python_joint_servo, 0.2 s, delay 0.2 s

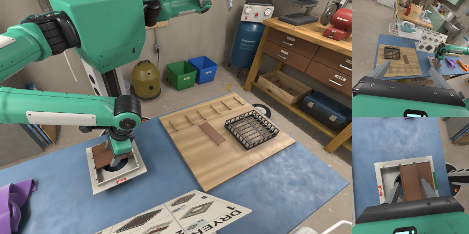R joints 99 49 -111 105 -85 99 163, 508 -320 936, -29 -30 -91, -92 34 18, 58. L joints 62 84 -22 132 107 -62 -156, 454 282 1275, 63 -59 -51, -58 -79 21, 110. Torso joints 629. Camera 878 -409 1430, -48 52 -71, 73 68 1
right.servo_j([1.722, 0.853, -1.935, 1.839, -1.476, 1.730, 2.843])
right.gripper.move(0.058)
left.servo_j([1.087, 1.464, -0.378, 2.303, 1.869, -1.088, -2.714])
left.gripper.move(0.110)
torso.move(0.629)

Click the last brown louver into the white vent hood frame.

right.servo_j([1.720, 0.853, -1.935, 1.838, -1.477, 1.728, 2.842])
right.gripper.move(0.063)
